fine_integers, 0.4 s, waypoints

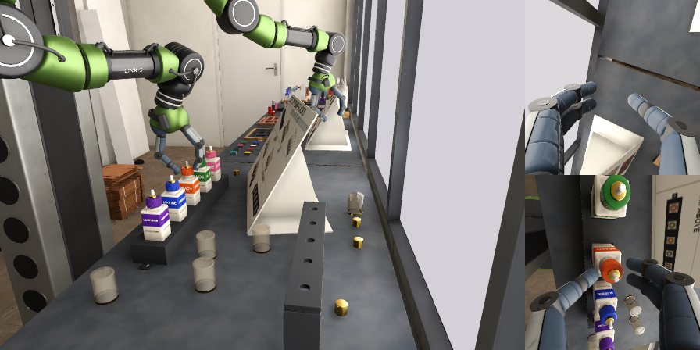R 212 58 134, 25 4 -97, 96 15 25, 35, tips 0 -26 145, 12 25 147, -12 25 147. L 554 559 180, 34 -1 -94, -93 -17 -34, 40, tips 0 29 146, 12 -28 147, -12 -28 147. Base. Camera 550 -711 377, -18 93 -32, 98 18 -2
21235,5812,13358,19267,22523,2901,3453,0,-2644,14499,1152,2536,14660,-1152,2504,14656,55369,55863,18012,-22102,18694,-3991,3985,0,2886,14552,1151,-2825,14682,-1152,-2794,14669,0,0,0

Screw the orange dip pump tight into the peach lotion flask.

21162,5743,13082,15004,25980,3194,2078,0,-1975,14596,1151,1705,14660,-1152,1724,14656,55368,55867,18002,-22105,18694,-3995,4020,0,2925,14529,1152,-2853,14715,-1152,-2816,14722,5,1,1
